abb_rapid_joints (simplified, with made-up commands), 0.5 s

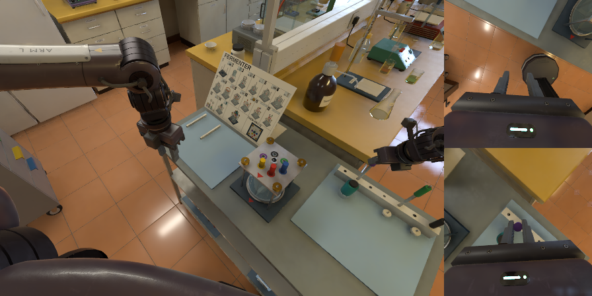R joints 93 45 -122 63 -38 11 100, 677 -364 168, 41 12 -91, 29 -96 0, 16. L joints 120 59 -125 115 -76 10 -48, 431 278 271, 0 0 -100, -19 -98 0, 37. Torso joints 824. Base. Camera 130 22 749, 60 19 -78, 29 -96 0
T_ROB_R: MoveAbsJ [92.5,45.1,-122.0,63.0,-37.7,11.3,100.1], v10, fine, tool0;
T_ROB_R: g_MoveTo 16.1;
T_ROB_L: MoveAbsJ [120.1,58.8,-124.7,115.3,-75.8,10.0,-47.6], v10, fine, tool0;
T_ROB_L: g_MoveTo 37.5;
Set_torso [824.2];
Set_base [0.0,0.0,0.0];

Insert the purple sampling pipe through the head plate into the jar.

T_ROB_R: MoveAbsJ [104.7,48.4,-120.8,71.1,-48.8,11.3,101.4], v200, fine, tool0;
T_ROB_R: g_MoveTo 0.4;
T_ROB_L: MoveAbsJ [120.1,58.9,-124.7,115.4,-75.7,9.9,-47.7], v10, fine, tool0;
Set_base [0.1,0.2,0.0];
